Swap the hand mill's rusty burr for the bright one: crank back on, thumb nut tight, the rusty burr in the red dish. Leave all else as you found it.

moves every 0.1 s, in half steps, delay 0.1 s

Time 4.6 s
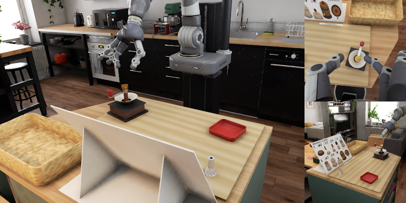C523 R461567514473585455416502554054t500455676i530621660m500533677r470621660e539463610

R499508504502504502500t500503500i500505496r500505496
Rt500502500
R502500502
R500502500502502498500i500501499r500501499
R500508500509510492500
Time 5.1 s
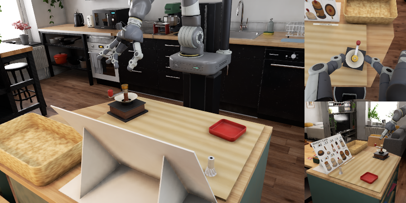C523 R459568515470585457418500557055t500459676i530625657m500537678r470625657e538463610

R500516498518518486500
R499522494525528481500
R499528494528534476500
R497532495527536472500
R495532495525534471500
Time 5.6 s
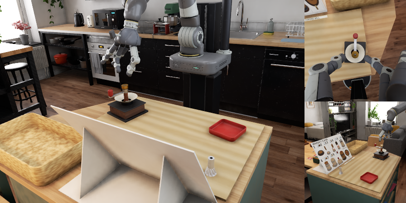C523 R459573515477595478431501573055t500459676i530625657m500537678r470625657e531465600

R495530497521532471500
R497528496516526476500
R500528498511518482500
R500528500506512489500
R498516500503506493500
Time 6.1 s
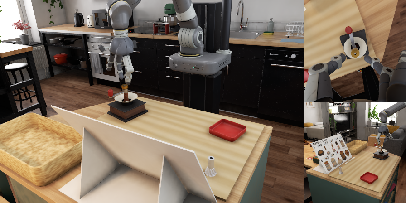C523 R459582514499600499455500589055t500459676i530625657m500537678r470625657e518472585

hold
hold
R500500500
R500502500t500505500m500495500
R498510500
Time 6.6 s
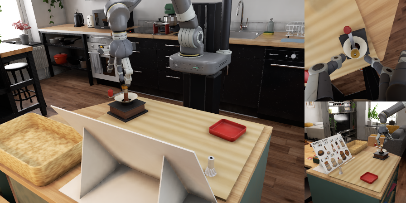C523 R459584514501600500456500590054t500459676i530625657m500537678r470625657e516474583

R498518498500500502500t500505500
R498524498t500504499i500499501m500495499r500499501
R500524500t500511498i500496504m500484496r500496504
R500518500t500504499i500499501m500495499r500499501
R500510500t500499500i500501499m500504501r500501499
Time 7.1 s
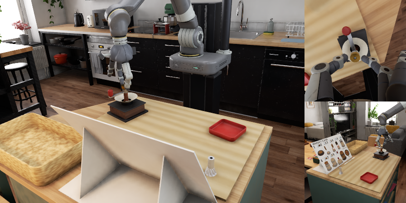C523 R459589514500600500456500590033t500468675i530623659m500525676r470623659e515475582

R500504500t500496501m500510502
Rm500507502
hold
hold
R500500500500498500500t500504500m500494500
R500500500500496500500t500511500m500487499
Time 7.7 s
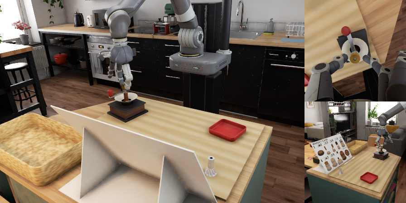C523 R458590514500600500456500590044t500466676i530623659m500533678r470623659e515475581

Rt500512500m500487499
Rt500512500m500487500
Rt500502500m500499500
Rt500509496i500499500m500484493r500499500
Rt500519491i500496503m500469484r500496503
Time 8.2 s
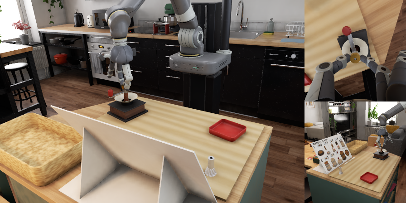C523 R459590514500600500455500589026t500474677i530623659m500523679r470623659e515475581

Rt500527487i500493506m500459477r500493506
Ri500493505m500461479r500493505
Rt500527488i500495504m500460479r500495504
Ri500495503r500495503
Ri500494504r500494504
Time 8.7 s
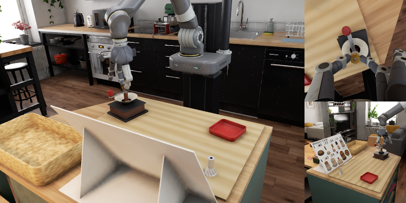C523 R459590514500600500455500589023t500475675i530612668m500521677r470612668e515475581

R500496500
Ri500494503r500494503
hold
Ri500496502r500496502
Ri500494503r500494503
hold
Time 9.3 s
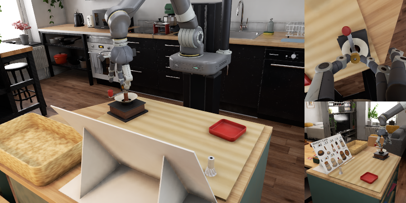C523 R459590514500600500455500589023t500475675i530603673m500521677r470603673e515475581

Ri500515490r500515490
Ri500516490r500516490
Ri500516490r500516490
Ri500515489r500515488
Ri500512490r500512490
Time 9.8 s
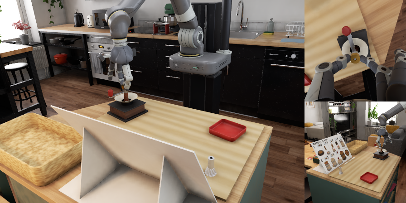C523 R459590514500600500455500589023t500475675i530616664m500521677r470616664e515475581

hold
hold
hold
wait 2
R500496500498488500500
R500496500498474500500
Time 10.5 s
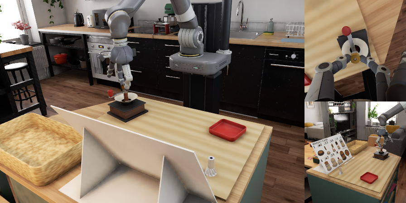C523 R459590514500600500455500589023t500475675i530626655m500521677r470626656e515475581

R500496500500462500500
R500496500500450500500
R500496502500434500500
R500496502500422500500
R500496500500412500500
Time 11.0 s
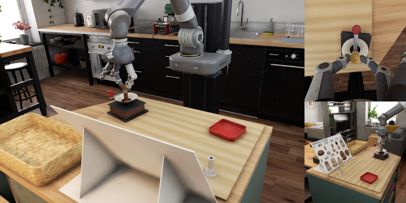C523 R459590514499600500427500568023t500475675i530626655m500521677r470626656e514475583

R500496502500404500500
R500496502500400498500e481502516
R500496502500400498500
R500496502500400500500
R500496502500400500500
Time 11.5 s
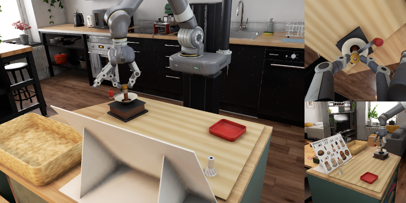C523 R459590514500600499403500476023t500475675i530626655m500521677r470626656e509475586

R498496502500402500500
R498496502500400500500
R498496502500400500500
R498496502502400500500e478506515
R498496502502400500500
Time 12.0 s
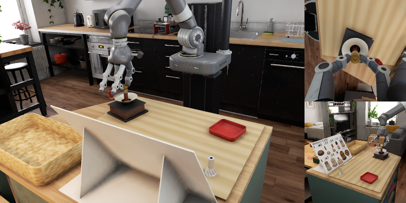C523 R459590514500600499464500407023t500475675i530626655m500521677r470626656e506476589

R498496502500398500500
R498496502500396500500
R498496502500396500500
R498496500502396500500
R498496500502394500500
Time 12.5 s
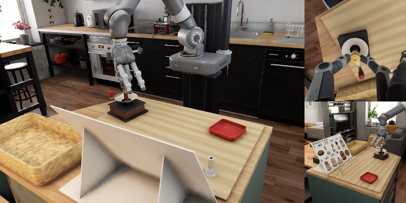C523 R459590514500600500558500419023t500476675i530626655m500522677r470626656e500477593

R498496500500394500500
R498496500500396500500e477508517
R498496500500396502500
R498496500500396500500
R498496500500404500500
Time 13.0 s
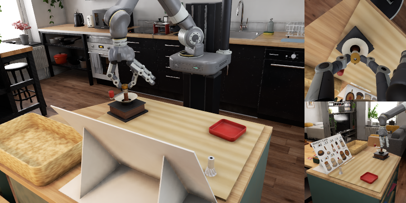C523 R459590514500600501600500506023t500476675i530626655m500522677r470626656e494480596

R498496500500420500500
R500496500500448502500
R500496500500478502500
hold
hold
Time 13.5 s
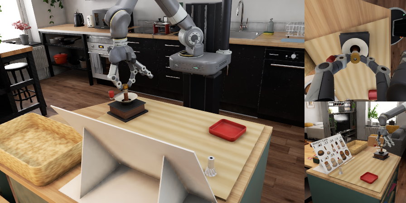C523 R459590514500600501578500563023t500476675i530626655m500522677r470626656e491482598

R498496500498502500500t500520492m500469486
R498496500498504500500t500507498m500489497
Rt500499500m500501500
R500496500500504500500t500498500m500502500
R500498500t500497500m500502500
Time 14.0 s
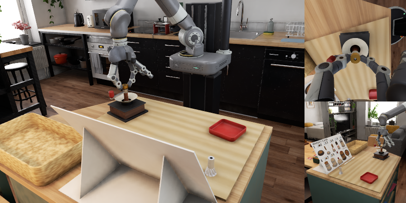C523 R459590514500600500579500562025t500475676i530626655m500523678r470626656e491481599

R500500500500506500500t500496499m500502499
R500500500500514500500t500493500i500499501m500507499r500499501
R502500500500526500500
R502500502500546500500
R500500502500566500500i500499501m500502501
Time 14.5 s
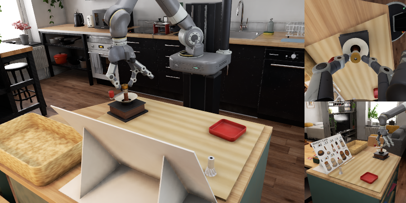C523 R458589514500600500586500551038t500469675i530626656m500530677r470626656e492481598

R500500500500584500500m500500501
R500500500500596500500e514494489
R500500500500602500500
R500500500500602500500
R500498500500602500500
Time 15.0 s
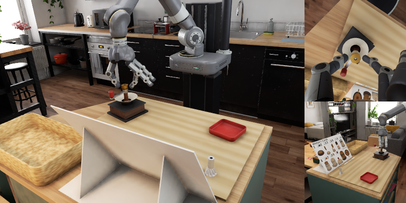C523 R459589514500600500596500472042t500467675i530625657m500532678r470625656e496479595

R500498500500602500500
R500500502500602500500
R500500500500604500500
R500500500500604500500
R500500500500602500500
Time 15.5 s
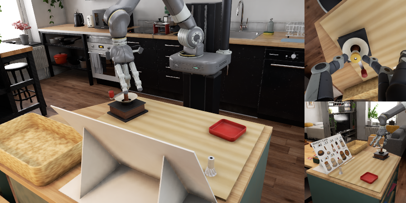C523 R458589514501600500529500404041t500467675i530625657m500532678r470625656e502477591

R500500500500602500500
R500498500500602500500e513496493
R502498500500602500500
R500500502500604500500
R502500500500604500500
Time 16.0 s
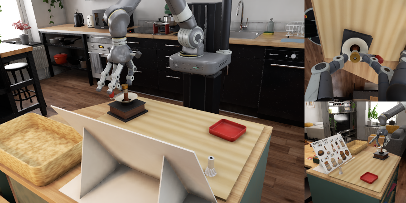C523 R458589514501600500436500423041t500467675i530625657m500532678r470625656e506476588

R500500500500602500500
R500500500500602502500
R500500500500602502500
R500498500498602500500
R500498500498604500500
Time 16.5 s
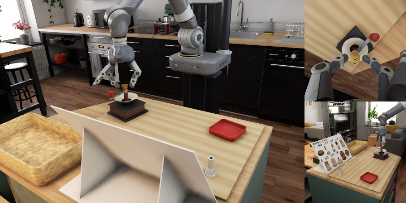C523 R458589514500600500401500512041t500467675i530625657m500532678r470625656e511475584

R500498500500604500500
R502500500500602500500e509500492
R502500500500602500500
R500500500500604500500
R500500500500604500500
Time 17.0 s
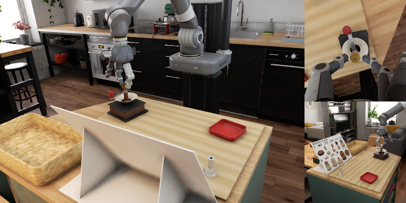C523 R459589514500600500456500590041t500467675i530625657m500532678r470625656e515475582

R500500500500602500500
R500500500500602500500
R500500500500600500500
R500500500500586500500
R498498500500566500500
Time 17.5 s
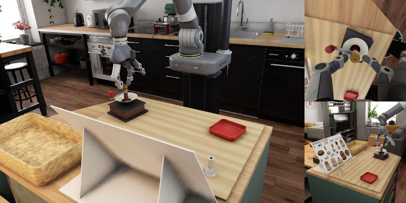C523 R459589514500600500551500586041t500467675i530625657m500532678r470625656e519475578

R500498500500536500500
R500500500
hold
hold
R500500500
hold
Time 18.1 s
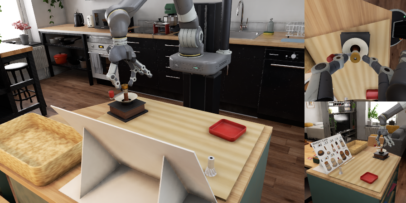C523 R459589514500600500575500566041t500467675i530625657m500532678r470625656e521475577

hold
R500502500
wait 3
Rt500507501m500491500
R500500500500498500500t500511501m500488500
Rt500511500m500487500
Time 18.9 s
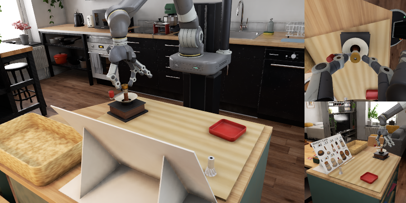C523 R459589514500600500575500566039t500468676i530625657m500530678r470625656e521475577

Rt500503499m500496499r500499501
Rt500506497i500495504m500488495r500495504
Rt500513494i500493506m500477489r500493506
Rt500518493i500493506m500471487r500493506
Ri500492506m500473488r500492506
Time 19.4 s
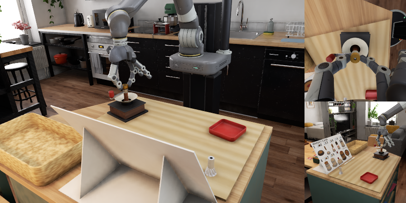C523 R459589514500600500574500567024t500475675i530620661m500522678r470620661e521475577

Rt500518493i500492506m500472488r500492506
Ri500492506r500492506
Ri500492505r500492505
Ri500492505r500492505
Ri500492505r500492505
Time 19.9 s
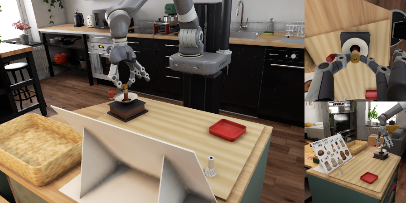C523 R459590514500600500575500567024t500475675i530610668m500522678r470610668e521475576

R498496500i500492505r500492505
Ri500493504r500492504
hold
hold
Ri500511494r500511494
hold
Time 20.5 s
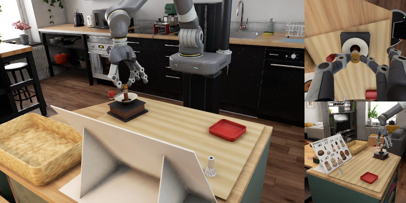C523 R459589514500600500575500567024t500475675i530599675m500522678r470597675e521475576

Ri500511493r500511493
Ri500508494r500511493
Ri500507495r500511492
Ri500510492r500511492
Ri500509493r500509492
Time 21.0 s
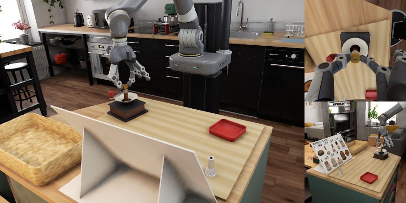C523 R459589514500600500575500567024t500475675i530614666m500522678r470615665e521475576

hold
hold
R498496500500472500500
R498496500500442500500
R498496500500420500500
